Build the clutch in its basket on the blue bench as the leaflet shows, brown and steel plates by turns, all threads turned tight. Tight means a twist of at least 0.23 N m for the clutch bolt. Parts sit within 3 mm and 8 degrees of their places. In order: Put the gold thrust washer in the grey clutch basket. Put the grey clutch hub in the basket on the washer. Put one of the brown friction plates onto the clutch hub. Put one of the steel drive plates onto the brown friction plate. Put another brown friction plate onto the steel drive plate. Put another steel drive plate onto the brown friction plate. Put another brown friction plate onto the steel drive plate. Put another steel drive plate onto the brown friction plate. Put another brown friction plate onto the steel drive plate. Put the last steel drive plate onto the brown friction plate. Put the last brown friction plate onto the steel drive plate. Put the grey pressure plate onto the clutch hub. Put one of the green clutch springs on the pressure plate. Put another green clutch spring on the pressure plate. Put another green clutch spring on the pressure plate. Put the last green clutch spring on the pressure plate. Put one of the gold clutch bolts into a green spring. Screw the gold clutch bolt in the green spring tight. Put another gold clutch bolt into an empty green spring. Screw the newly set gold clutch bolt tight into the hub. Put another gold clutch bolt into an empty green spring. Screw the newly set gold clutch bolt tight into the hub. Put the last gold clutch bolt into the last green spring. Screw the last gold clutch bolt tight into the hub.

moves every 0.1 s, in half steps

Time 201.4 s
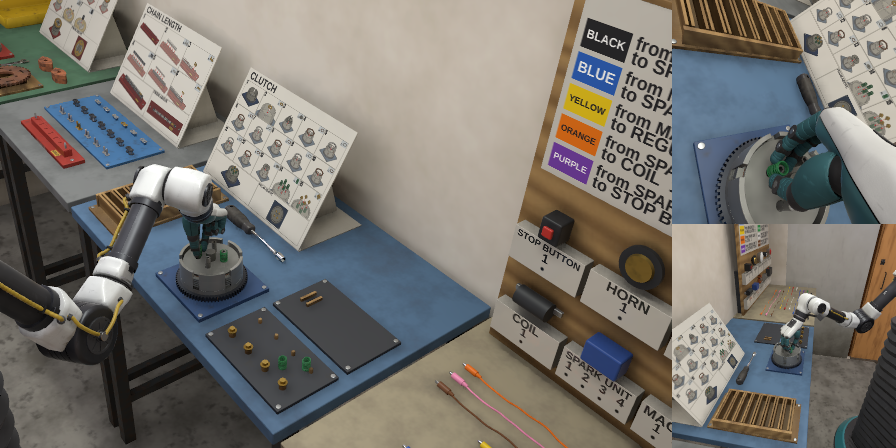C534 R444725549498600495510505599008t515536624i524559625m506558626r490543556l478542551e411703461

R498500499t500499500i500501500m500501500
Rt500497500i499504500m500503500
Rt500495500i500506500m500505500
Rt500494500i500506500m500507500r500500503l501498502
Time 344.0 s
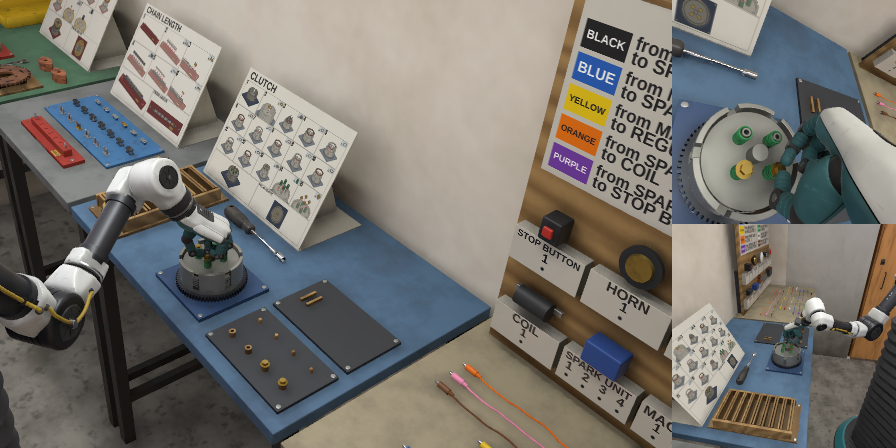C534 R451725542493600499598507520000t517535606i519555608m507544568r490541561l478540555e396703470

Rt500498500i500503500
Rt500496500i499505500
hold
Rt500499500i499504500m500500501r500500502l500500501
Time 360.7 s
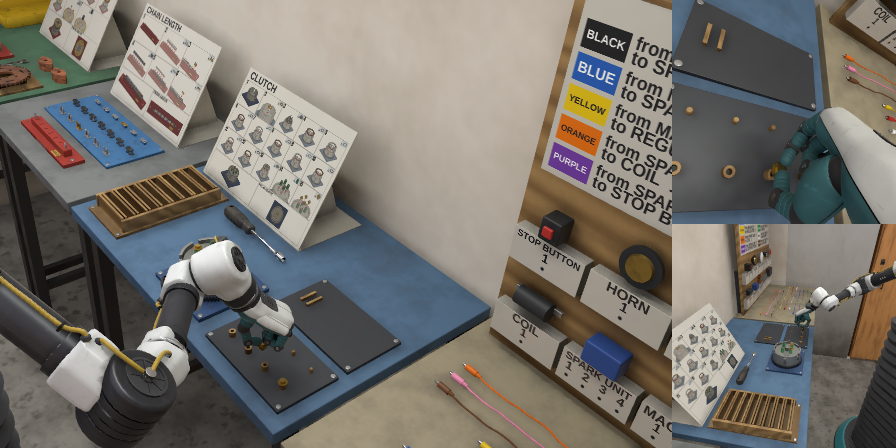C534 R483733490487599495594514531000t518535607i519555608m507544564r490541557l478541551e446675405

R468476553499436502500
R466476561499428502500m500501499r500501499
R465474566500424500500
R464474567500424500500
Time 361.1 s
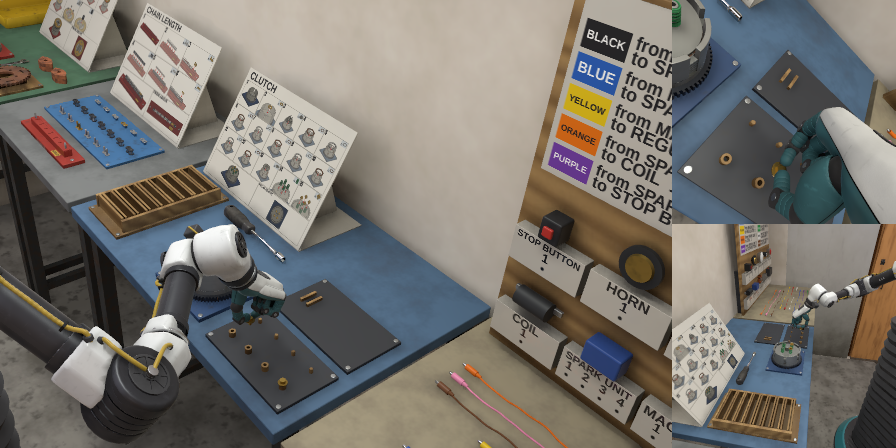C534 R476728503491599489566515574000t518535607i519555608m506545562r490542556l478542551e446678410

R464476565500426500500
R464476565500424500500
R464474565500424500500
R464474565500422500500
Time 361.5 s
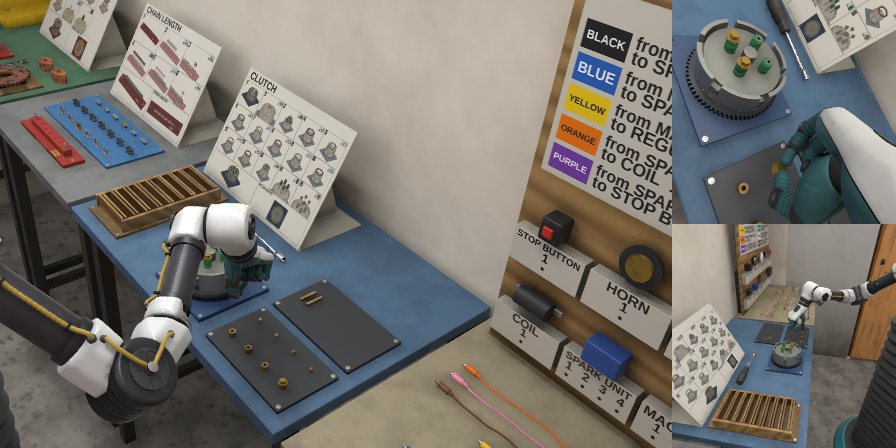C534 R469723516498599485517515597000t518535607i519555608m506545562r490542556l478542551e443686423

R463474562500424500500
R463476562500424500500
R466478564500422500500
R473484566500422500500
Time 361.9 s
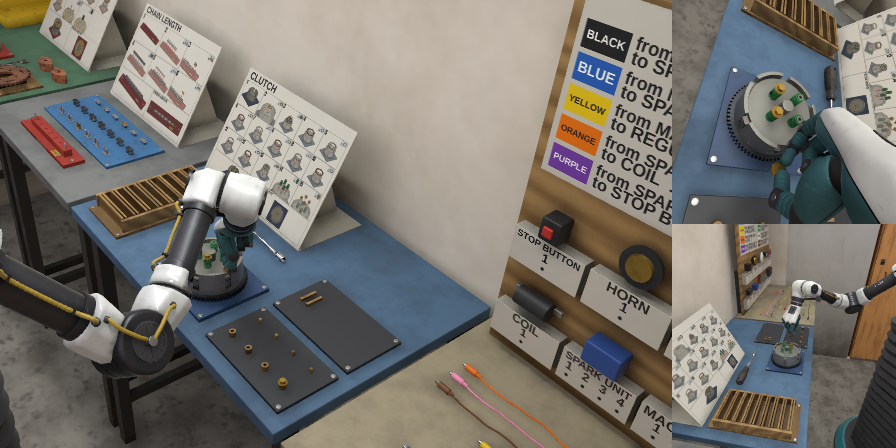C534 R462719529506599486462515591000t518535607i519555608m506545562r490542556l478542551e437691445

R476492568500424500500
R479498570498424499500
R481498566499428497500
R484498559501434498500
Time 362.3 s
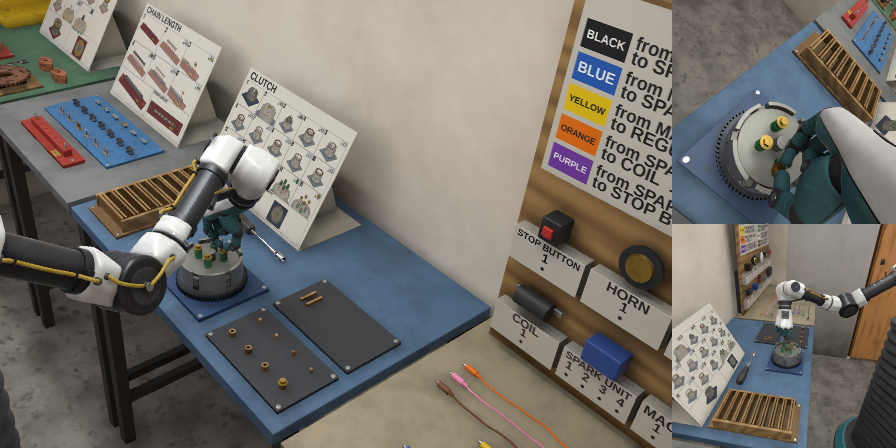C534 R459720544512599490421516559000t518535607i519555608m506545562r490542556l478542551e429685472

R488502542501450498500
R491508525501470498500
R495510511501486498500
R497504501500494500500
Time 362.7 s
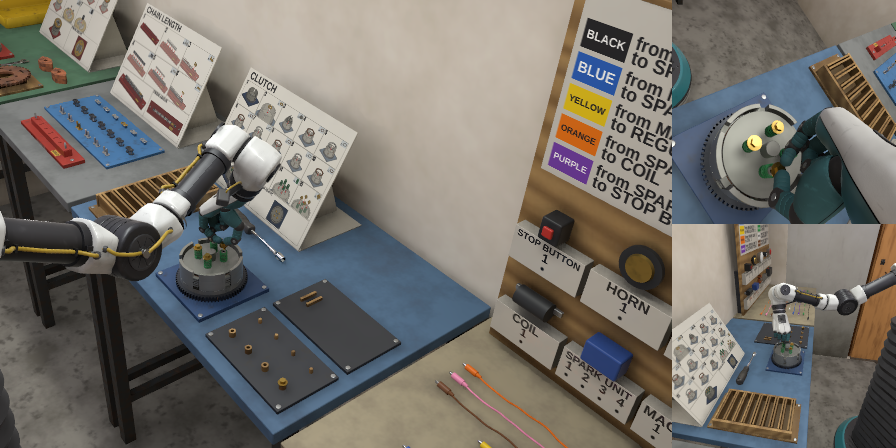C534 R458722550514599493411516542000t518535607i519555608m506545562r490542556l478542551e425677484

hold
hold
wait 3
R497494498
hold
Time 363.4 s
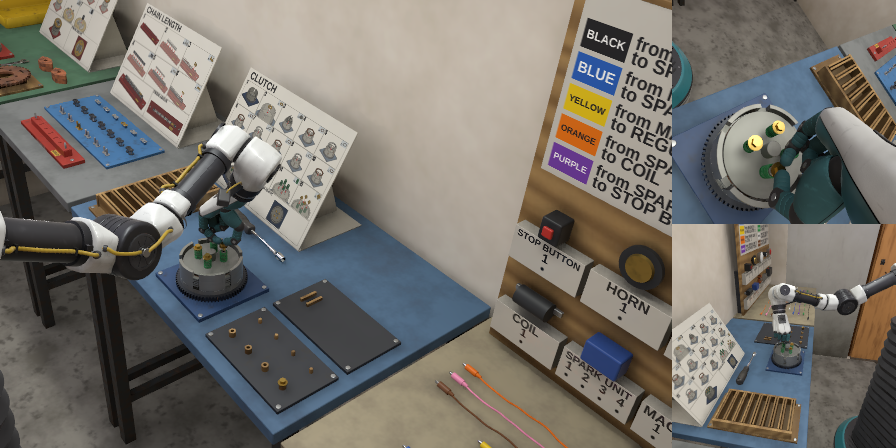C534 R457722549514599493411516542000t518535607i519555608m506545562r490542556l478542551e425677484

hold
hold
R497498498501500506500
R499500497501502513500
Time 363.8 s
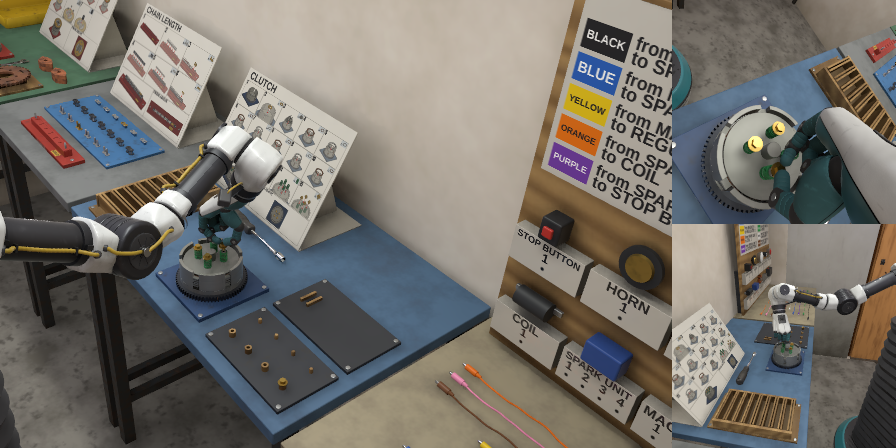C534 R457722549511599493410513542000t518535607i519555608m506545562r490542556l478542551e426676484

R501500498502502515500
R499500497500500514500
R497500498501500510500
hold
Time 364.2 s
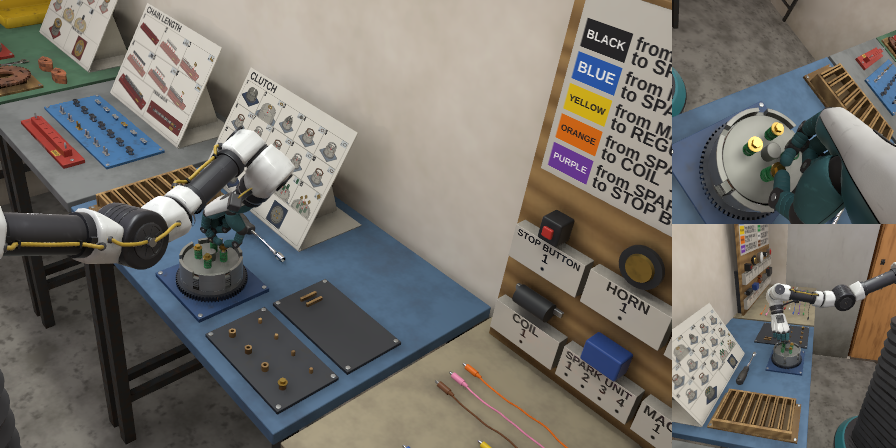C534 R457723549502600494410505543000t518535607i519555608m506545562r490542556l478542551e428672486

R497500498
R497502498
hold
hold
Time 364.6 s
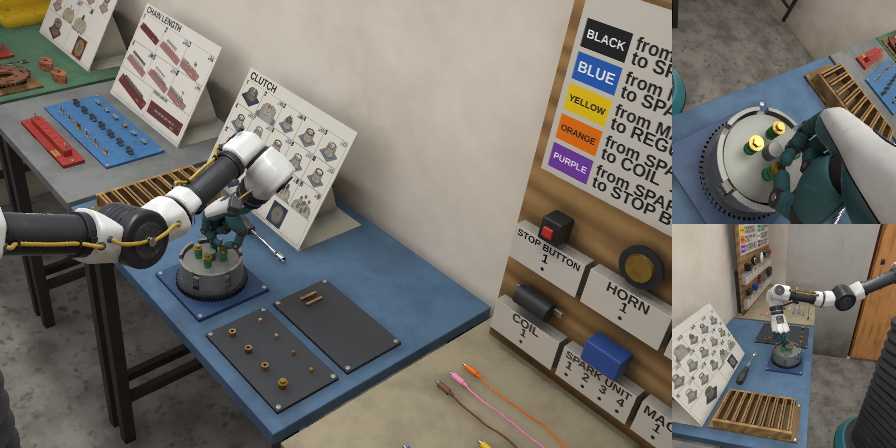C534 R457724549502600494410505543000t518535607i519555608m506545562r490542556l478542551e428672486

hold
R497498498
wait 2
R498498499501522498500t501509495i502492495r500501500
R499498497501546498500t501511494i502490494
R500498496500570500500
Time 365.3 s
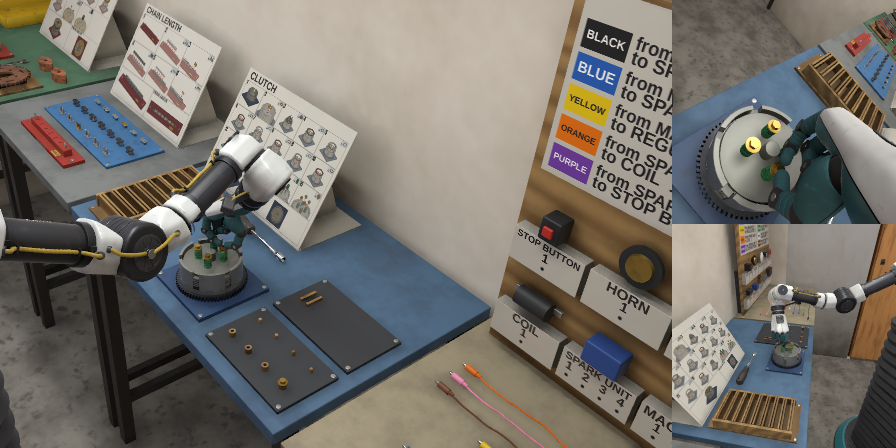C534 R458724550502600494418505556000t518535607i520555608m506545562r490543556l478542551e429678481

R500498496500588500500t501512494i501489494
R500498496500598500500
R500498496502604501500
R500498496502608501500
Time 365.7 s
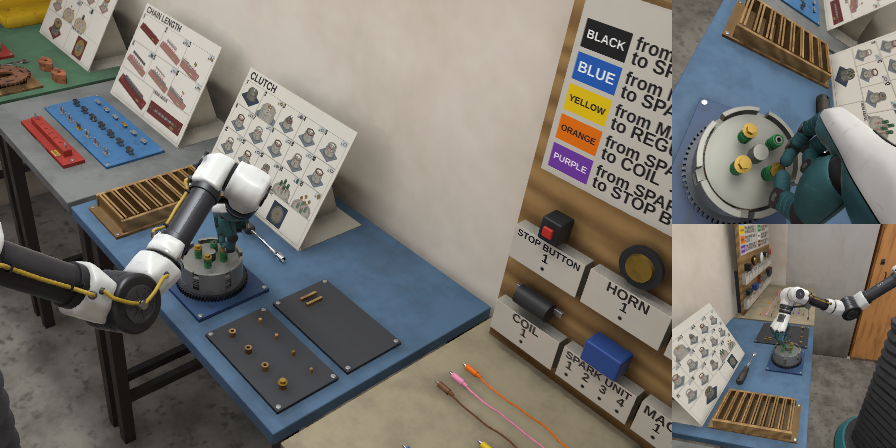C534 R458724549497600494472505596000t518535607i519555609m506545562r490543556l478542551e427692465

R499498494503610499500
R499498494501610498500
R499498494500612500500
R497498493500612500500
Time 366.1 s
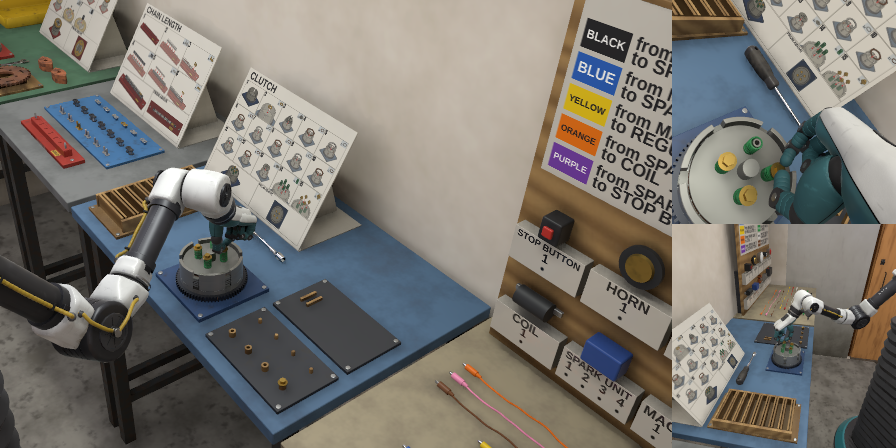C534 R459724549493600498548505587000t518535607i519555609m506545562r490543556l478542551e415701461

R497498493501612498500
R496498495499610497500
R494498494498612499500
R494498494500610500500
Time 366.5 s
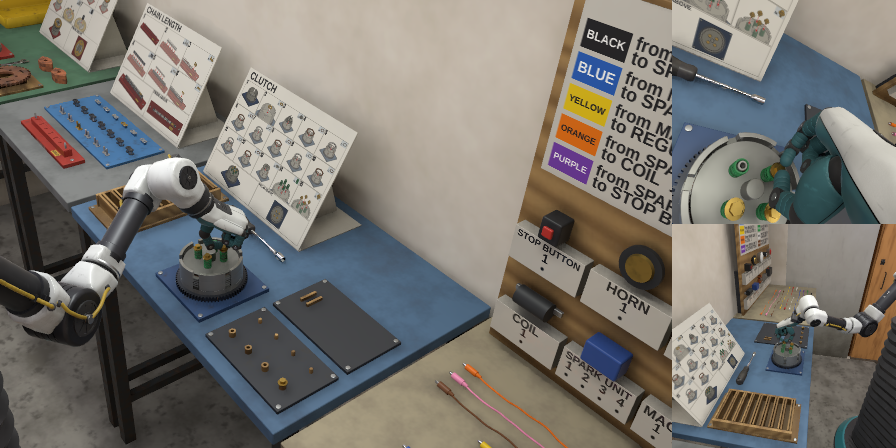C534 R458724548494600504596505526000t518535607i519555609m506545562r490543556l478542551e402701472

R493498496500610500500
R493498496498594499500
R494498498498574499500t501511494i502490494
R495498497498544499500t501505497i501495497
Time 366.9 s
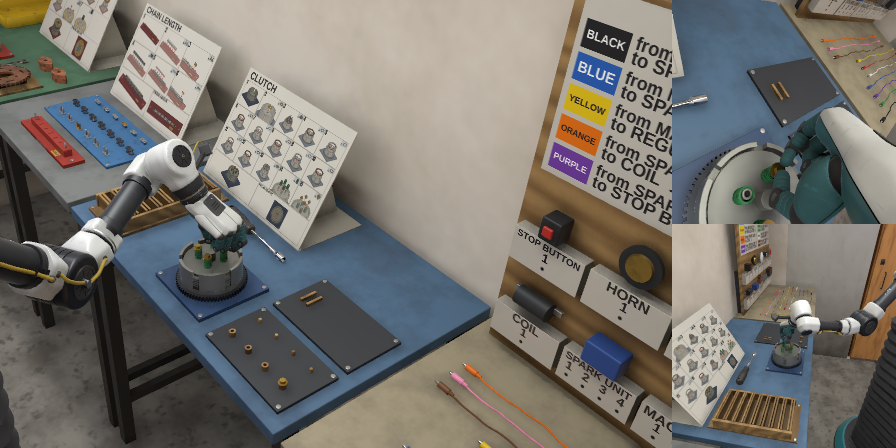C534 R458724547498600507592504460000t517535607i519555609m506545562r490543556l478542551e399692485

R497496498500518500500t500499500i500501500
Rt500497500i500503500
Rt500495501i499505500
Rt500496500i499507500m500499504r500499502l500499501
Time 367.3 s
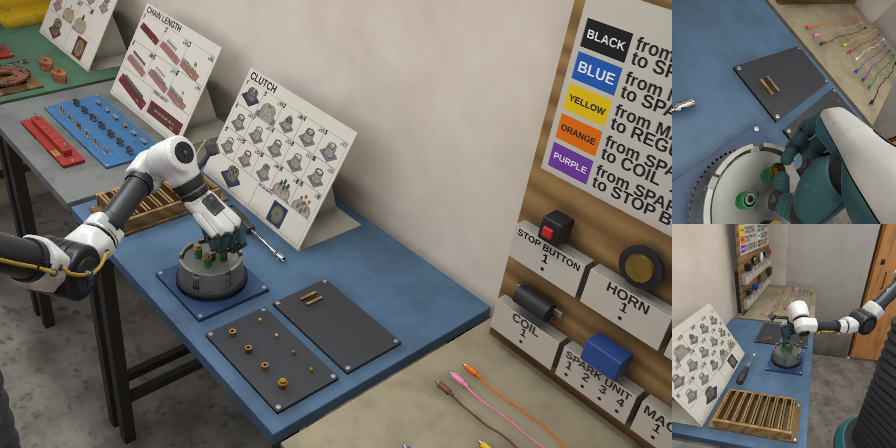C534 R458724547499600507588504453004t517532607i518558609m506545562r490543556l478542551e399691486

Rt500499500m500499506r500500504l500498505
Rt500501499i500502499m500500506r500499504l500499504
R497498501494474501500m500500506r500497504l501499506
R498500503490438505500m500500505r500498504
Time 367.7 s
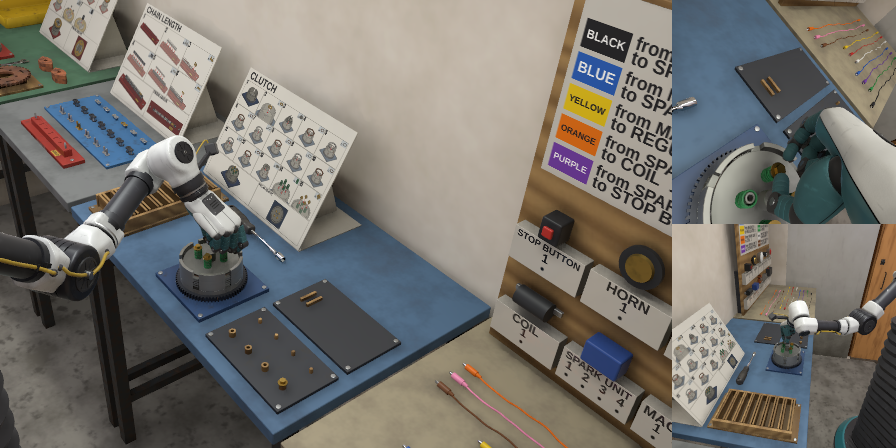C534 R458724548498600505591504459007t517532607i518562608m507544570r490541561l478540556e399692485

R499500502491408504500m500499504r500499505l501499504
R502498501496390502500m500500502l500500502
R500498500500384500500m500500502l500500501
R499496502502382501500
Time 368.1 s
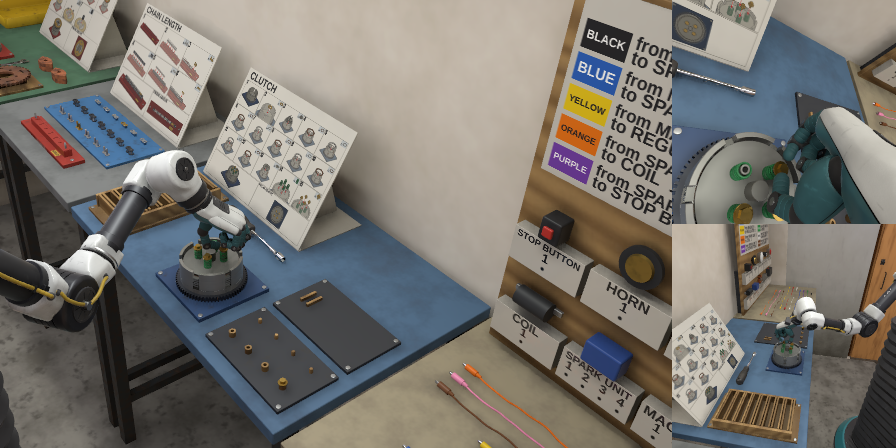C534 R458725548495600497595506531006t517532606i518562608m507544574r490540566l479539559e401700474

R499496502502380501500
R500494504502380501500
R498496503501382503500
R496496502501384503500
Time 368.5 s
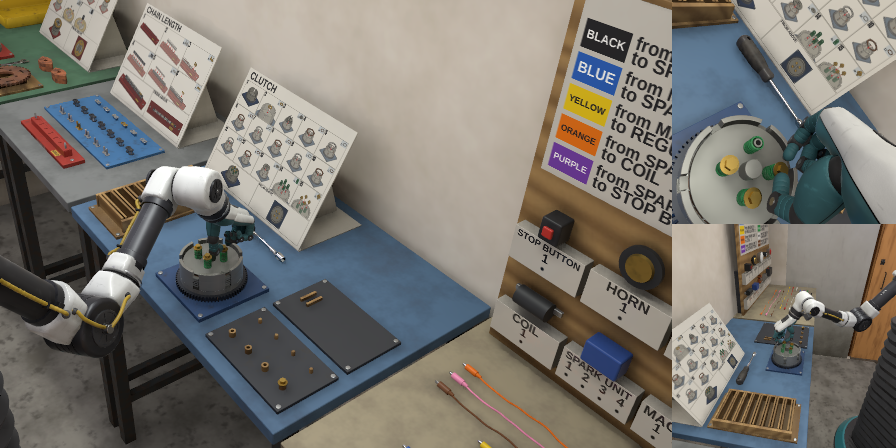C534 R458725549498600493537507593006t517532606i518562608m507544574r490540566l479539559e415700463

R496494502501386503500
R496494502501388503500
R494494501501392503500t500505500i500495500
R496494500501394503500
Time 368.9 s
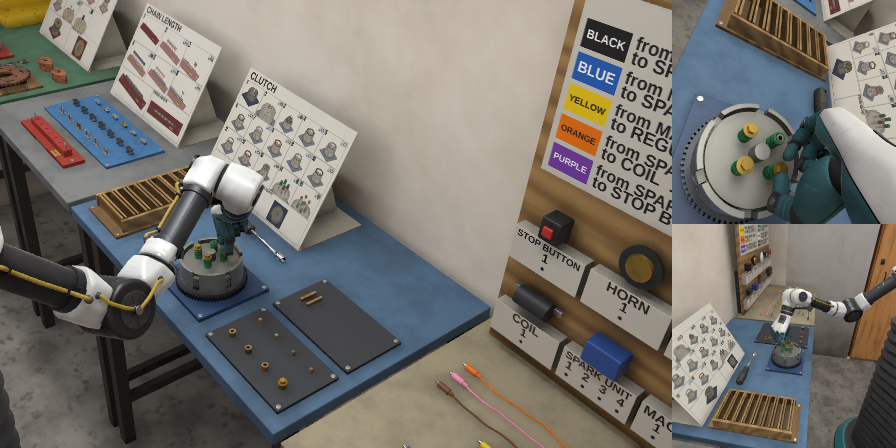C534 R458725549503600493458508591005t517533606i518561608m507544574r490540566l479539559e426691467

R496494500500398500500t500501500i501495500
R496494500500408500500t500499499i500499499
R494496498499422502500t500503498i501495497m500500498r500500499l500500499
R495494497499460502500t501508496i502492495m500500497r500500497l500500497
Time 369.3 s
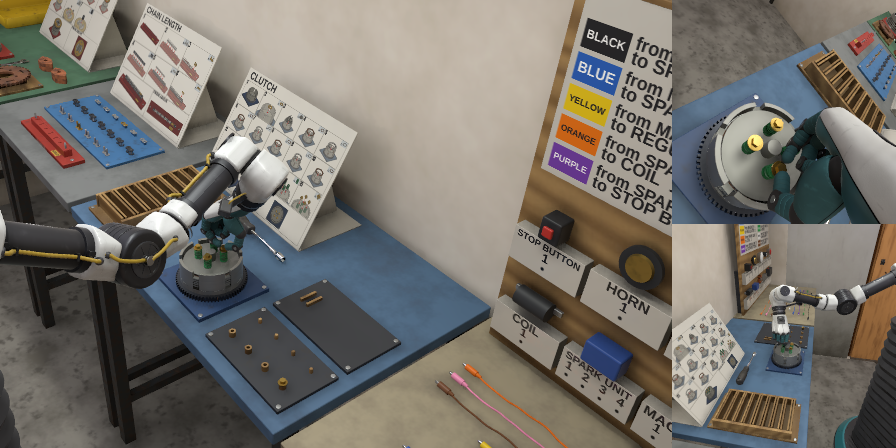C534 R458725550506600496411507546003t518534606i518559608m507544574r490540565l479539559e428676483

R496494495500504500500t501508496i502491495m500500497l501500497
R499496494501548498500t501506497i501495498m500500497r500500497
R499496494501576498500t501508496i501493497m500500497r500500497l501501498
R500498496500592500500t501509496m500500497l500500498
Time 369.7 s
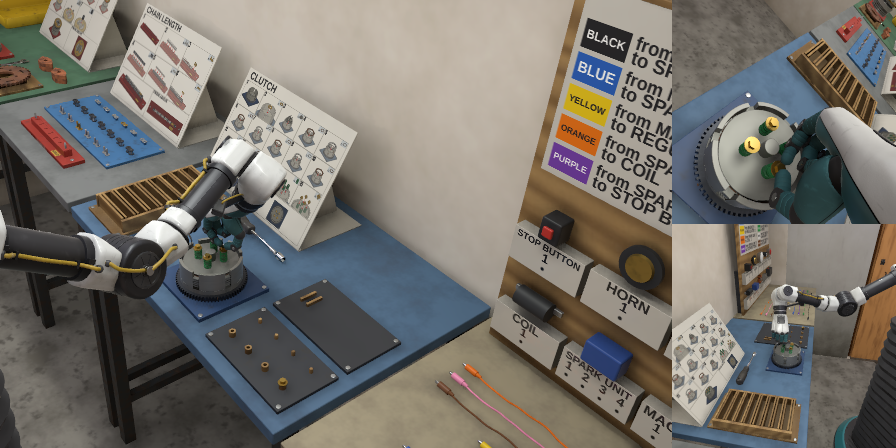C534 R458724549506600495425508566000t517536606i519556607m507544570r490540562l479540556e428683476

R498498496500604500500t501510495i501491495m500500497r500500497l500500498
R498498496500610500500t502511495i501490495m500500497l500500498
R497498498501612498500m500500497r500501497l500501498
R497500498501612498500
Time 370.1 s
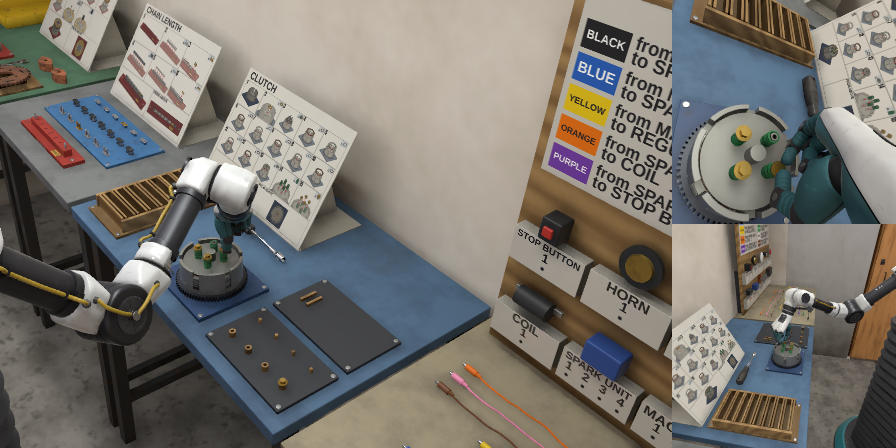C534 R459724549501600492492508599000t517536606i519556607m507544566r490540558l479540553e423695463

R495500497501614498500m500500497l500501498
R495500497500616500500t502511494m500501498r499501499
R495500497500616500500
R495500497499618497500
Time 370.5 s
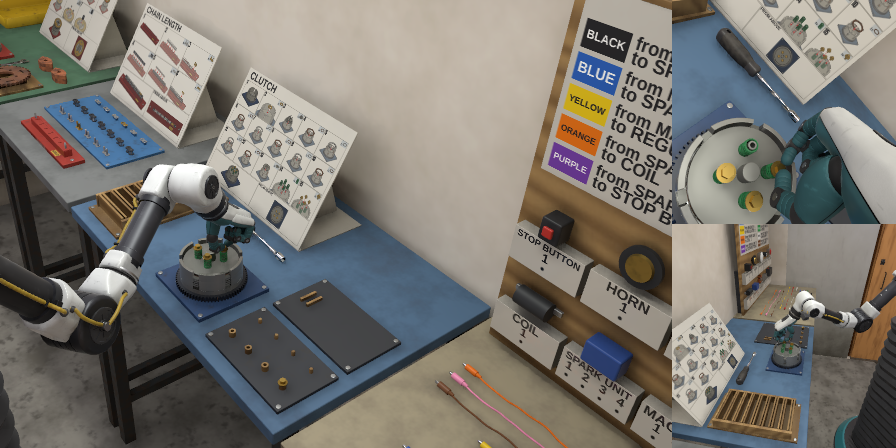C534 R459724548494600494568508573000t517536606i519556607m507545563r490542557l478541551e409701467

R493500496499618497500m500500499r500501499l500501499
R492500497499618497500
R494500498499616497500
R493500500499610497500
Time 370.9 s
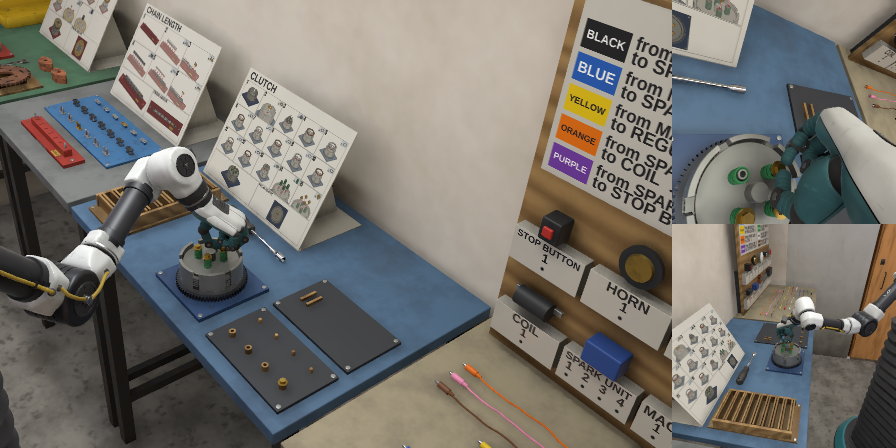C534 R458724547492600500600508499000t517536606i519556607m507545562r490542556l478542551e400696479

R493500500498590499500
R496500500500550500500t501507496i501493496
R497500501500488500500t500502499i500498499
R499500502500434500500t500498500i500501500
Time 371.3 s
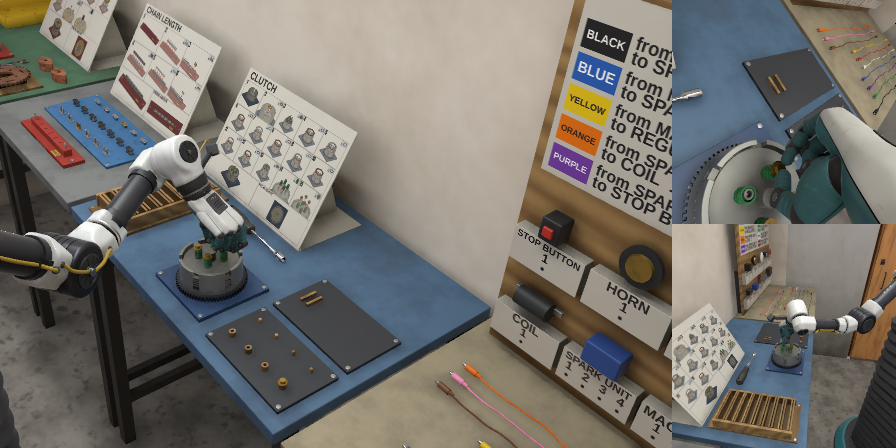C534 R458724548493600502593507465000t517536606i519556607m507545562r490542556l478542551e400691486

R500500500500398500500t500496501i500504500
R500498500500384500500t500495502
R499496502502378501500t500497501
R501496503503380499500t500500499i499502500
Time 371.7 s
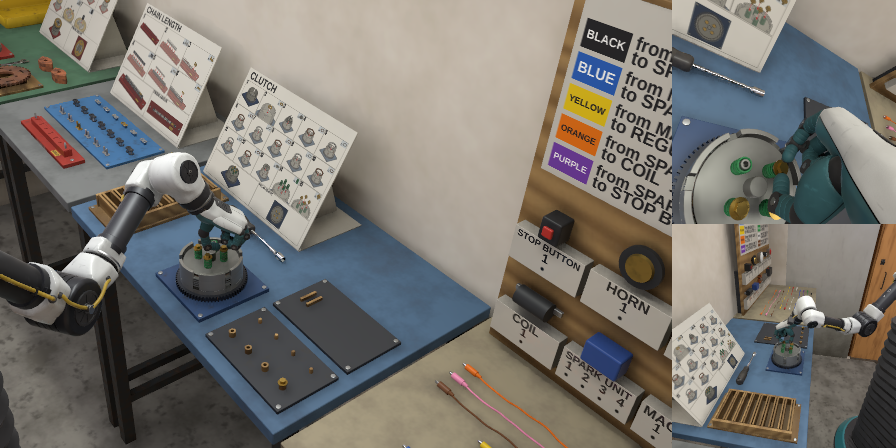C534 R458725548493600495590508542006t517531608i519560607m507545562r490542556l478542551e403700472

R500496504503378499500
R498494503502378501500m500499503r500499502l500499501
R496492502502380501500m500499506r500499504l500498504
R496492502503384502500i500501500m500500507l501497504
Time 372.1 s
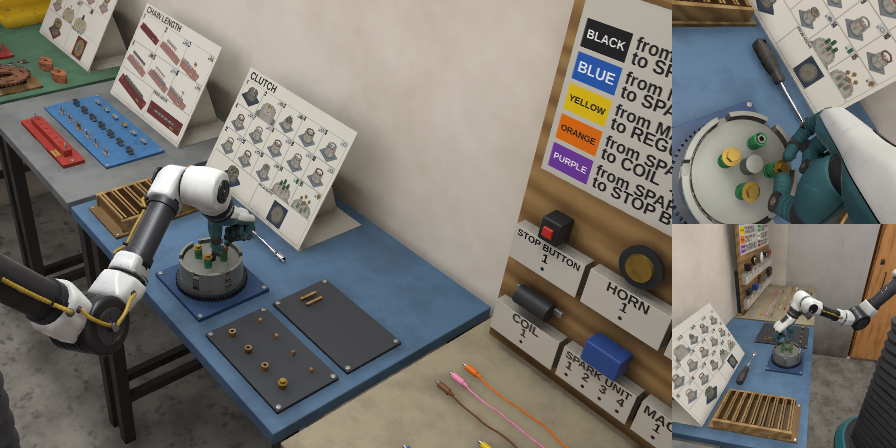C534 R458725548499600491526509596005t517532606i518561607m507544565r490541558l478541552e417699463

R495494504503388502500t501500500m500500506r500499506l501499505
R496494502502390504500t501504500i501496500m499500506r500499507l501499506
R494494501501392503500t500505500
R494492501502392501500t500504500
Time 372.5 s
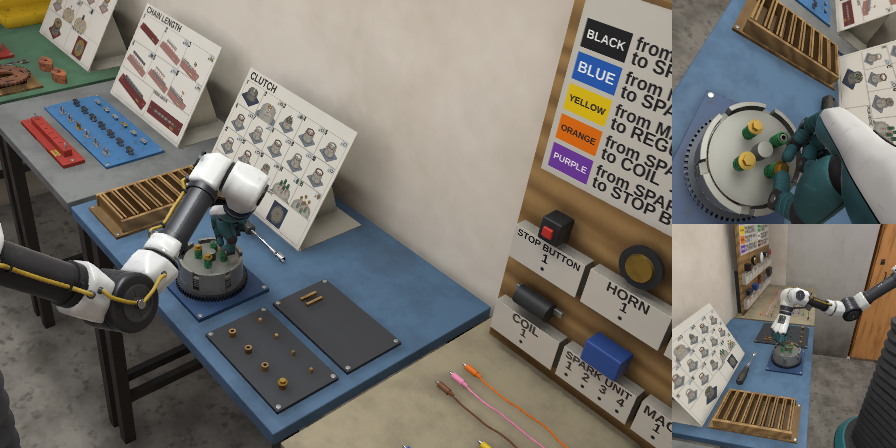C534 R458725549504600492449509585002t518535607i519560608m506544573r490540566l479539559e427689469

R496494500502400501500t500501499i500498499m500500501
R496494500501412503500t500505496i500494496m500500498r500500497l500501498
R494494498501438503500t501509495i502490494m500500497l501500497
R494494498500482500500m500500497r500500497l501500497
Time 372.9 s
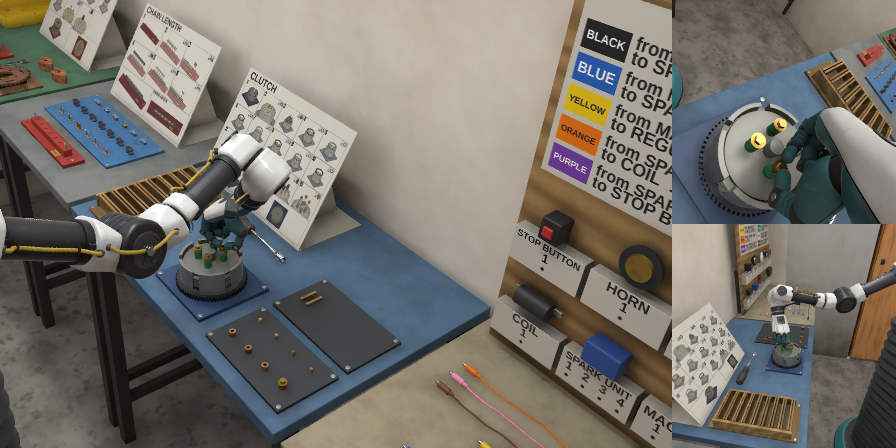C534 R458725549506600497409507540000t518536605i519557606m506543572r490540564l479539558e428674484

R497496498501528498500i501493497m500500497r500500497l501501497
R498498496501564498500t500509495m500500497r500500497l501500497
R498498496500582500500t501510495i501492496m500500497r500500497l500500498
R499498497500594500500t501511495i502491496m500500497r500500497l500500498
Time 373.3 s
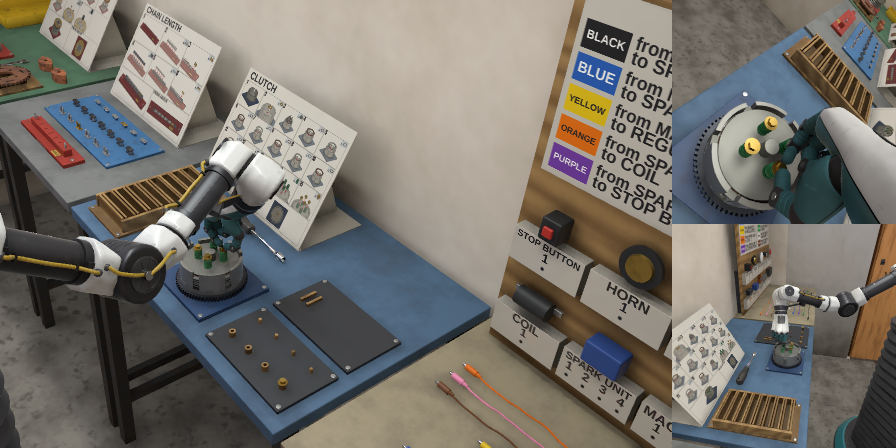C534 R458724549505600495429508570000t518536606i519557607m506544568r490540560l479539554e428684474

R499498497500604500500m500500497l500500498
R497498498500608500500t501511494m500500497r500501497l500501498
R497500498500610500500
R497500498501614498500i501491495m500501498l500501499
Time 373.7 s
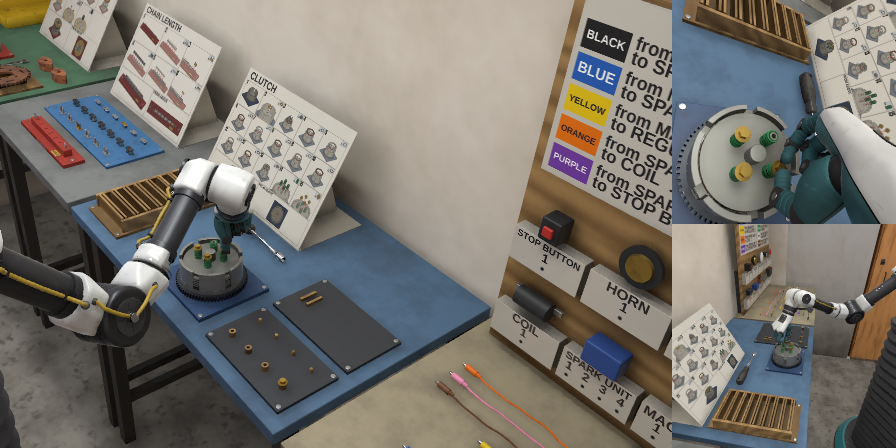C534 R459724549500600492496508600000t518536606i520557607m506544564r490541557l479540552e423696463

R497500498501616498500r499501499l500501499
R497500498501616498500
R495500497499616497500
R495500497498620499500r500502499
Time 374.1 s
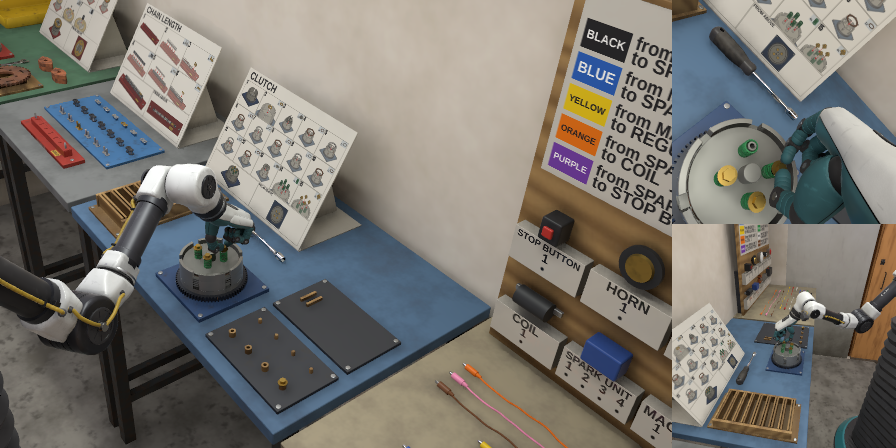C534 R458724548494600495571508570000t517536606i519557607m506545563r490542556l478541551e408701467

R495500497498620499500
R495500497499618497500
R494500498499618497500
R494500498498604499500
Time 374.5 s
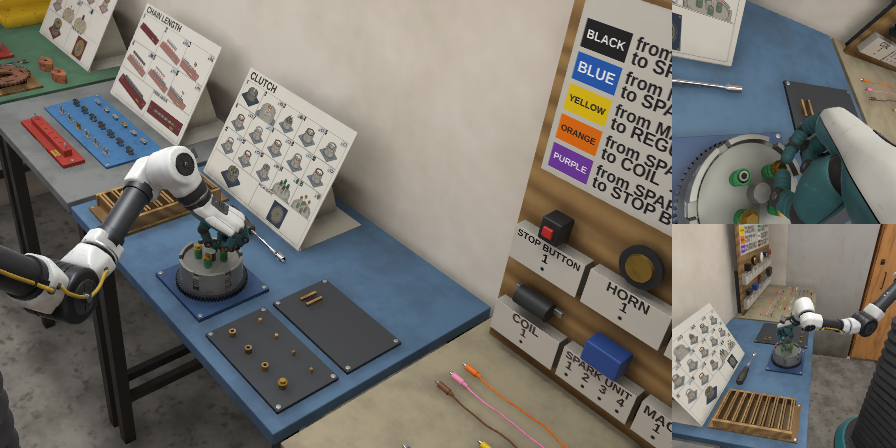C534 R458724548492600501599508493000t517536606i519557607m506545563r490543556l478541551e400696480

R496500500498584499500
R497498498498554499500t501506497i500495498
Rt500500501i500499500
R498498499t500498500i500502500
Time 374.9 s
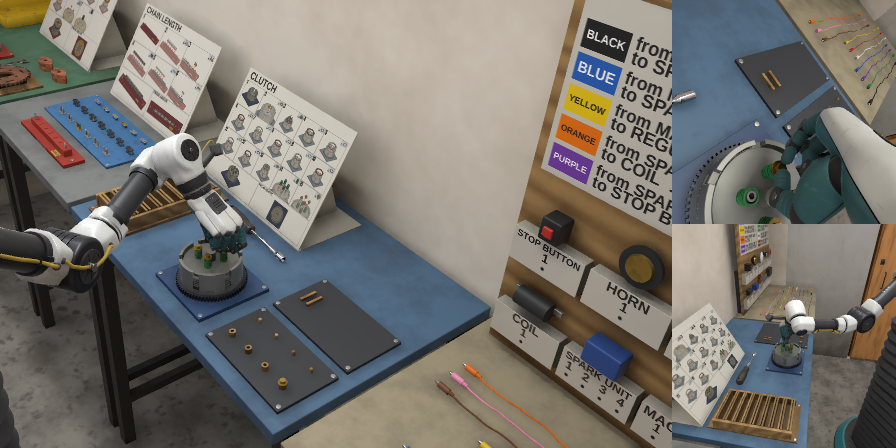C534 R457724548493600503588507453000t517536606i519557607m506545563r490543556l478541551e400689488

R498498499500502500500t500496501i500504500
hold
Rt500498500
Rm500499504r500498504l500500502
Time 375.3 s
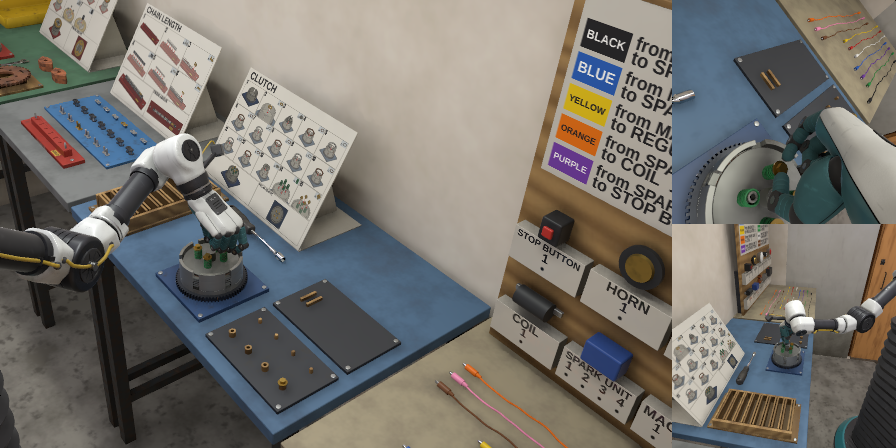C534 R457725548493600503588507452006t517532607i519561607m506545563r490543556l478541551e400688488

Ri499501500m500500506r500499503l500499503
Rm500500506r500498507l501498506
Rm500500506r500500504
Rm500500502r500500504l500500503
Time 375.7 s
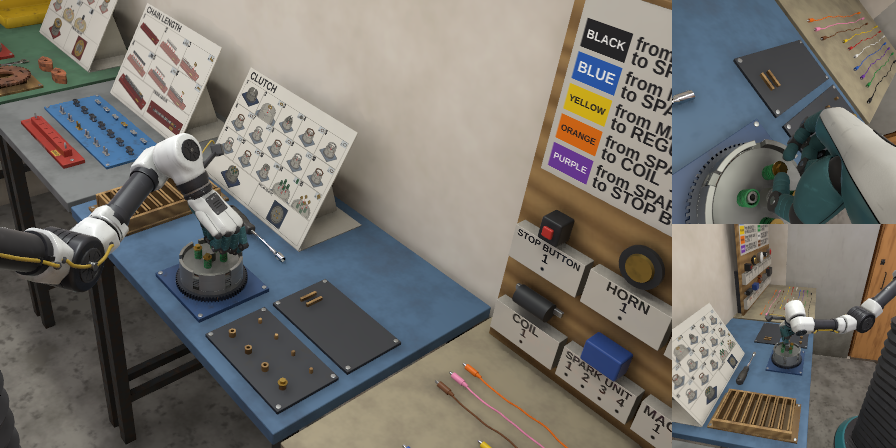C534 R457725548493600503588507452006t517532607i518562608m506544570r490541562l479539557e401688488

Rm500500502r500500502l500500502
Rm500500502r500500502l500500502
R497498498501484498500
R498498499501454498500m500500502r500499501
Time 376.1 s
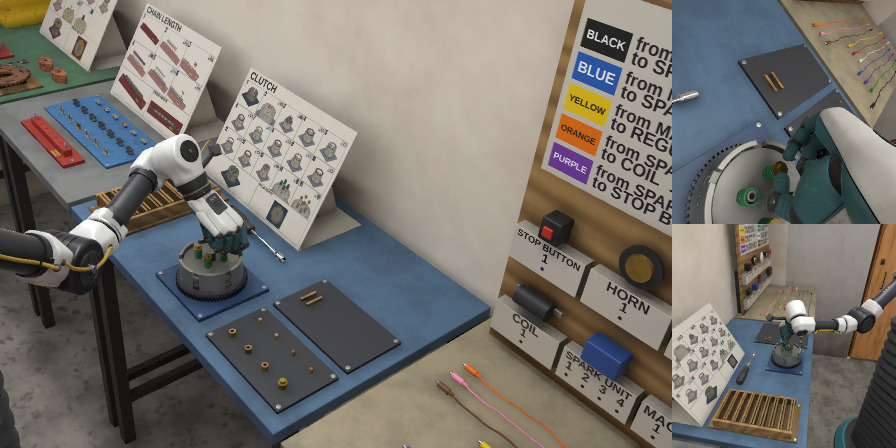C534 R457725548494600502591507460006t517532607i518562608m506544573r490541565l478539559e400689488

R498498499501424498500r500499501
R500496500501408498500
R500496500500400500500
R500496500500398500500
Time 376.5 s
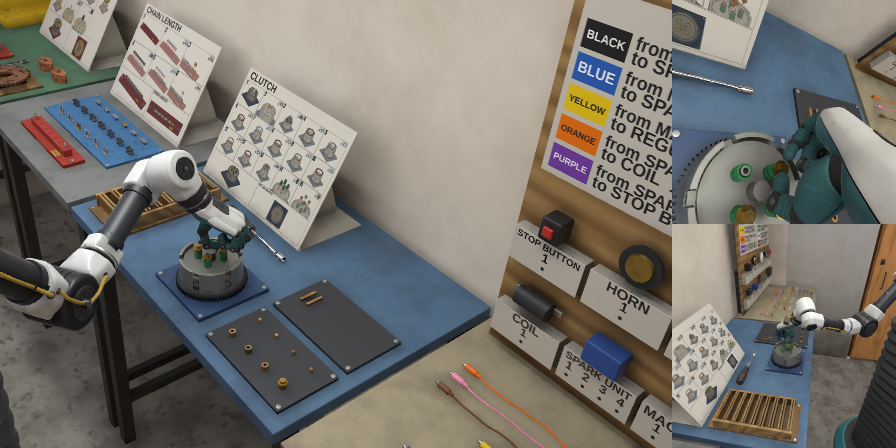C534 R458725548493600498596507525006t517532607i518562608m506544574r490540566l478539559e401698476

R500496500500398500500
R499496502500396500500
R498496503500396500500
R498496503502398501500
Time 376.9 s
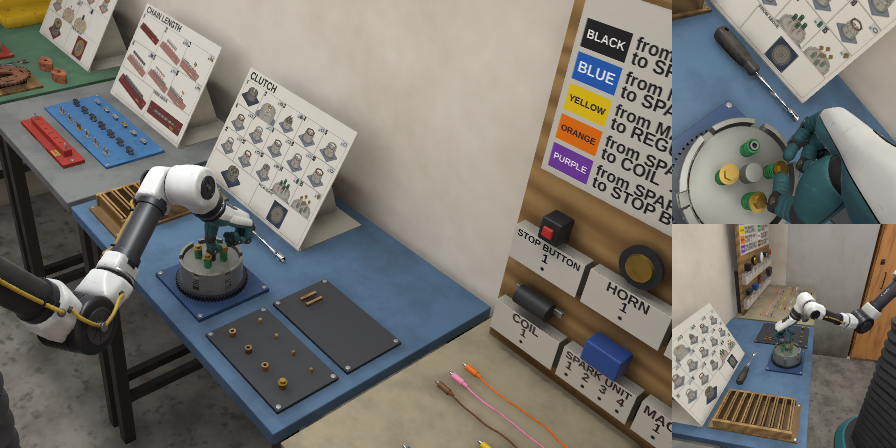C534 R458725548497600493553507584006t517532607i518562608m506544574r490540566l478539559e410701466

R496496502502396501500t500505500i500495500
R497496501500396500500
R497496501499404502500t500502500i501495500
R496496502501416503500t500498499i501495500
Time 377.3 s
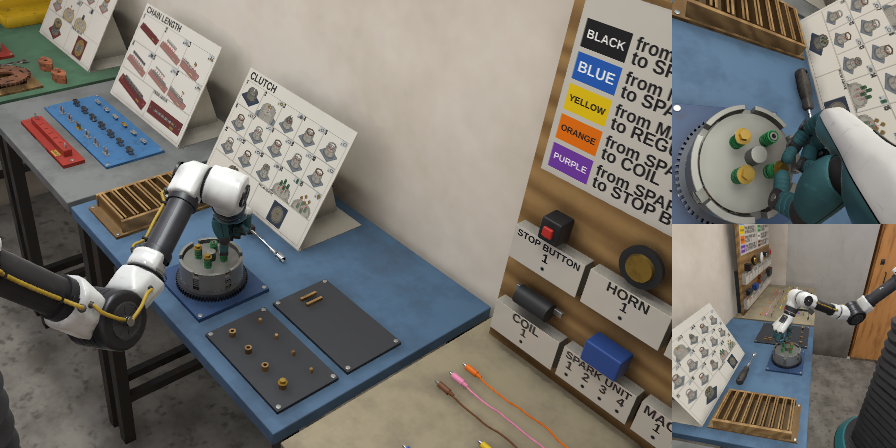C534 R458725549503600493485508599001t518535607i519557608m506544574r490540566l478539559e423696463

R496496502501448503500i501495500
R497498501501490503500i500500499
R498498496499536502500t500504498i500497497m500500499r500500499
R499496494500578500500t500506498i500497497m500500497r500500497l501500497
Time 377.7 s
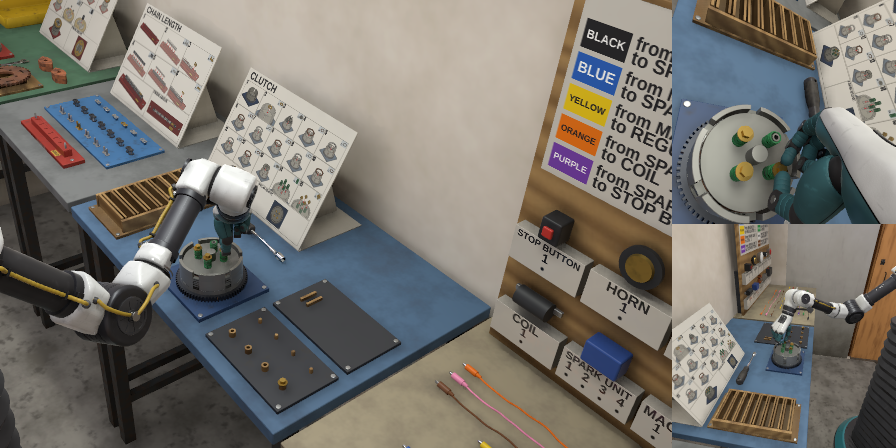C534 R458725549501600493488508599001t517534606i519556607m506544573r490540565l478539559e424694464

R499496494500602500500t500504499i500497499
R499498494500612500500i501496498m500500497r500500497
R498498496501616498500t501504498i501495497m500500497r500501498l500501498
R496498495501616498500t501506498i501493497m500500497r500501498
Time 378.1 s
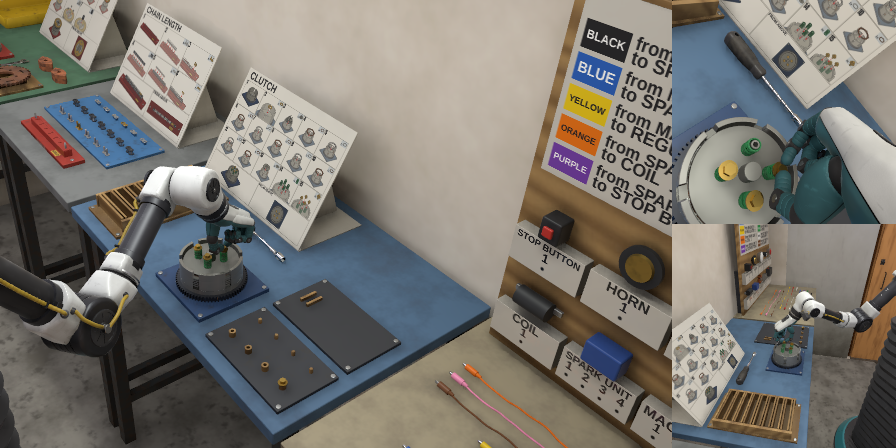C534 R458725548496600495563507577000t517535606i519556608m506544569r490541561l479540556e412701464

R496498495500616500500m500500497r500501498l500501498
R494498494498616499500t502507497i502492496r500501498
R493500496498616499500
R492500497498618499500t501508496i502491495m500500498r500501498l500500499
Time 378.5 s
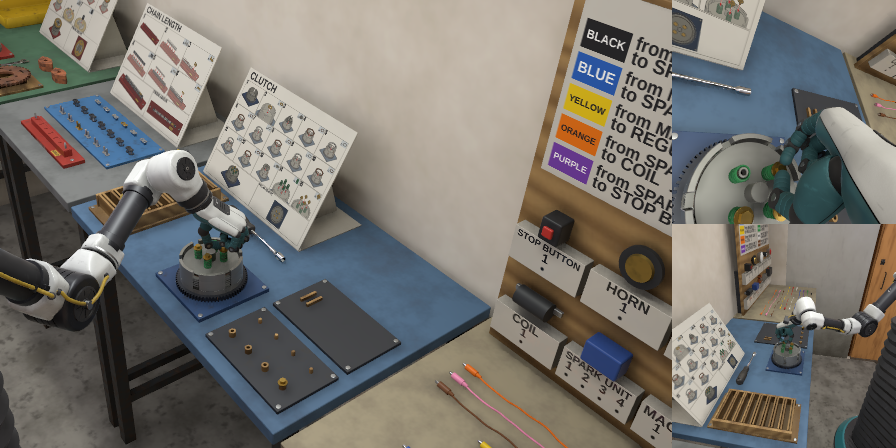C534 R458725548493600501600507505000t518535606i520556608m506544567r490542559l479541554e401699476

R492500497498606499500
R493498500498584499500t501509495i501490494m500501498r499501498l500501498
R496498500500538500500t501505498i500494497r500500499l500500499
R497500501499476502500t500501500i499499500m500500501r500500501l500500501
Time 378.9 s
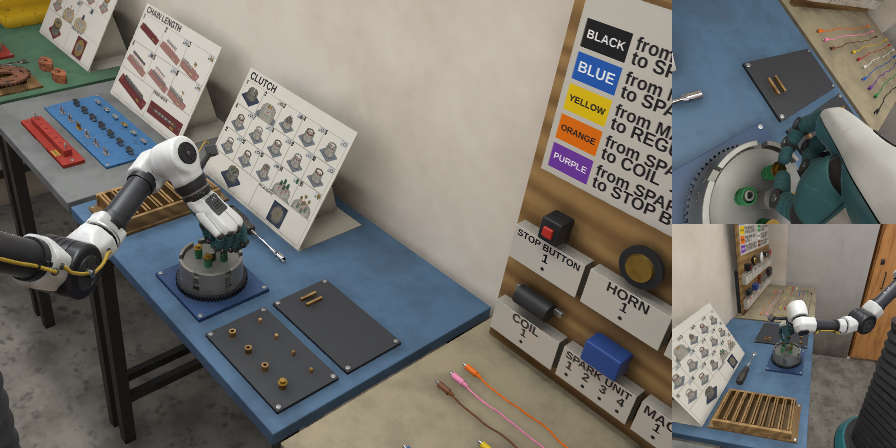C534 R458725548494600503592507462001t517535606i521556608m506545565r490542558l478541552e400691486

R497500501499424502500t500498500i499502500
R497500501497394501500t501495501i500504500r500500501
R500498500498382499500
R499496502500380500500t500499500
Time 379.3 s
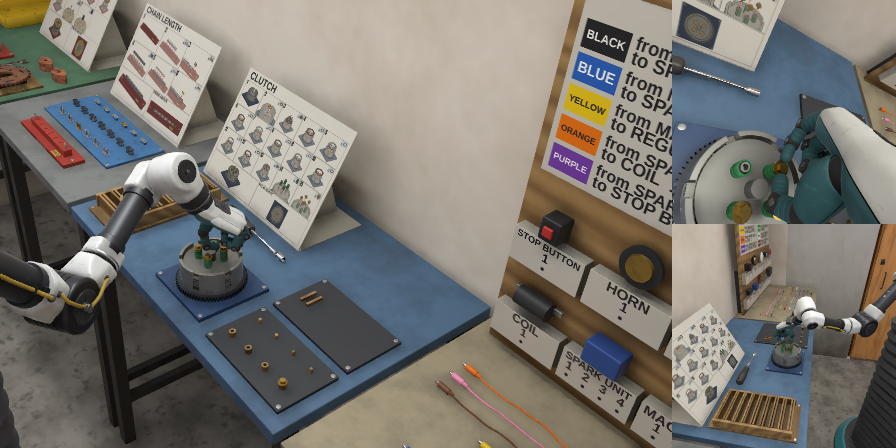C534 R458725548494600497593507536006t518530607i520559608m506544566r490542559l478541554e401699475

R499496502500378500500i500502500
R498496503500378500500
R498496503502380501500
R496496502502382501500
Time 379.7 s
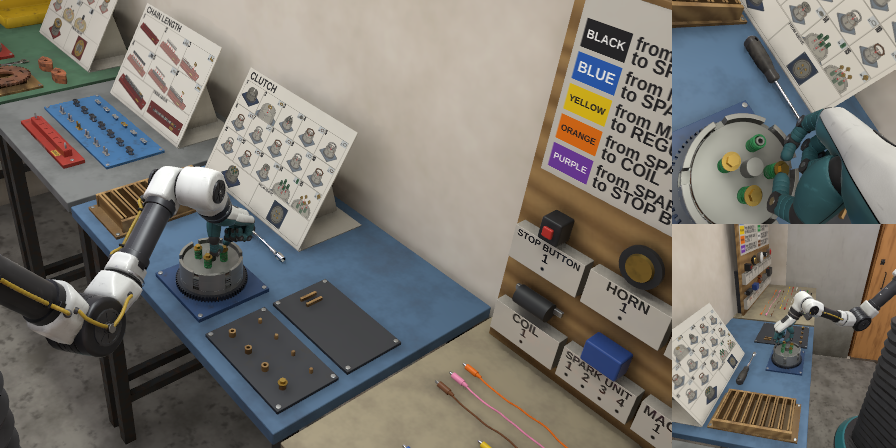C534 R458725549499600492532508595006t517532606i520561608m506544566r490542559l478541554e414700464

R496496502502384501500i498501500m500499504r500498503l501499502
R494496501501388503500m500500506l501498503
R496494502501390503500t500505500i499495500m500500507r500499506l501498505
R497494501501392503500t500501500i500495500
